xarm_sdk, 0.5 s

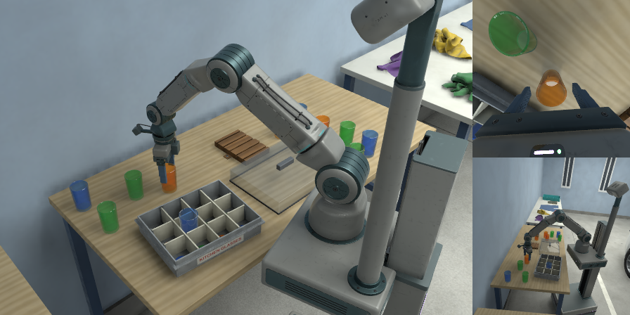R 639 -19 79, 0 0 -100, 37 -93 0, 84. Base. Camera -216 977 1076, 41 -69 -59, -86 -51 -1
arm.set_servo_cartesian([638.8, -18.8, 78.9, 180.0, -0.2, 21.6])
arm.set_gripper_position(650)
base.move(0.0, 0.0, 0.0)

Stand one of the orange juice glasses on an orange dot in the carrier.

arm.set_servo_cartesian([639.0, -18.7, 81.3, 180.0, -0.2, 21.6])
arm.set_gripper_position(380)
